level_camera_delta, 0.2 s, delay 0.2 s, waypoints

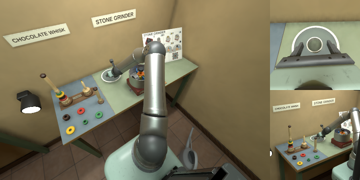R -217 671 732, -46 69 56, 78 0 63, 84. Camera 700, 0 78 63, 100 0 0

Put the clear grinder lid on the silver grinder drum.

R500500500500500500443
